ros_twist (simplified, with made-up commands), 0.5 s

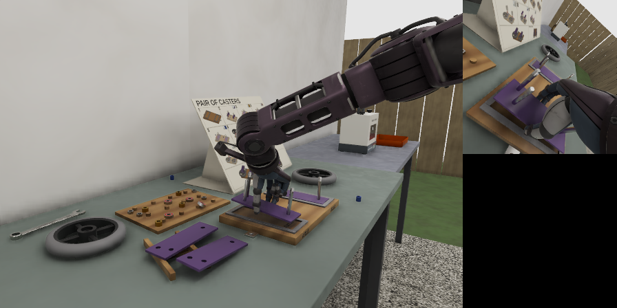R 609 -299 49, 9 1 -100, 27 -96 1, 45, tips 13 8 105, 20 66 105, 5 66 105, -9 36 47, -18 35 43. Base. Camera 129 181 307, 76 -61 -21, -62 -78 1

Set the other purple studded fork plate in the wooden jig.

twist: {linear: {x: 0.002, y: -0.002, z: -0.016}, angular: {x: 0.00, y: 0.03, z: 0.02}}
gripper: {position: 0.030}
thumb: {thumb_x: 0.000, thumb_y: 0.000, thumb_z: 0.000}
index: {index_x: 0.000, index_y: 0.000, index_z: 0.000}
middle: {middle_x: 0.000, middle_y: 0.000, middle_z: 0.000}
ring: {ring_x: 0.000, ring_y: 0.000, ring_z: 0.000}
little: {little_x: 0.000, little_y: 0.000, little_z: 0.000}
cmd_vel: {linear: {x: 0.000, y: 0.000}, angular: {z: 0.000}}
